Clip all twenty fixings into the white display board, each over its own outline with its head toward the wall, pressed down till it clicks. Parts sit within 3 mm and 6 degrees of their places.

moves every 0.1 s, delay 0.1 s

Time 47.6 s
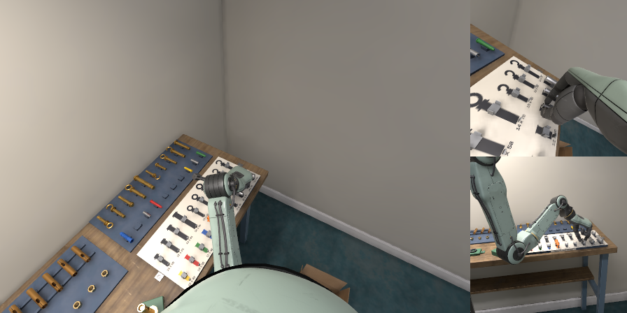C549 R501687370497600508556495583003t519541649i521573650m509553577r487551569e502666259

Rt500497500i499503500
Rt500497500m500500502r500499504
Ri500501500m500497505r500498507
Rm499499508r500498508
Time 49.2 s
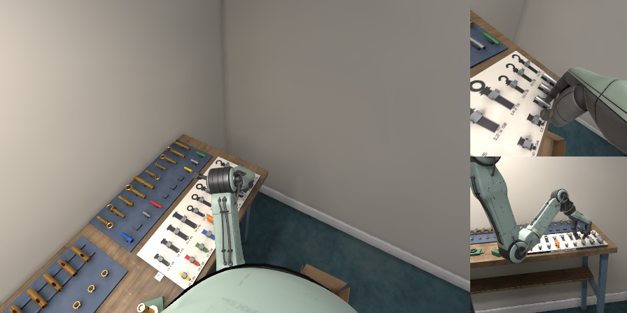C549 R503682363498600497550503586008t519537649i521576650m508552589r487548580e502666262

R501512501
R501514500
R501517499
R500517498i499504501
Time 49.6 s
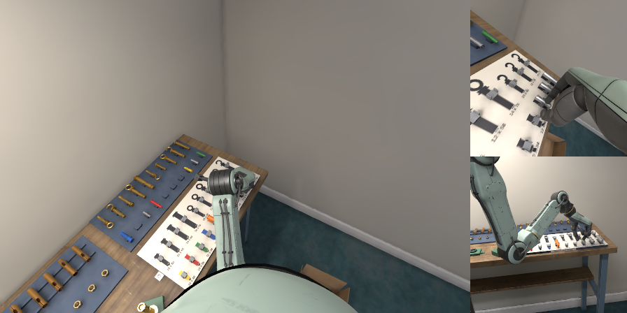C549 R504684365498600500551501586006t519537649i521572649m508552589r487548580e502666261

Ri499506502
Ri499507502
Ri499508502
R499514498
R499502498i498509503
R498489500t500497500i498511503
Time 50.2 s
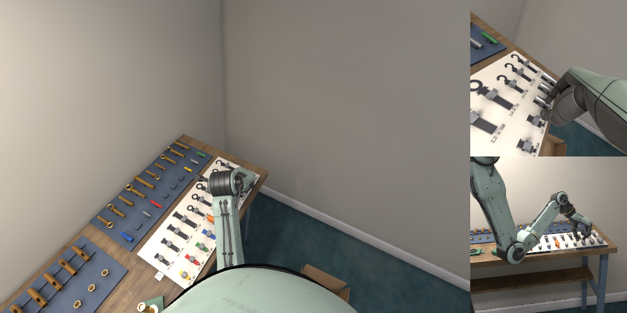C549 R504684365498600500551501586007t519537649i521573649m508553589r487548580e502666261

R490480512499501501500i498510502
R479478523i500501500
R468483534502500502500i501496499
R461489543503500503500
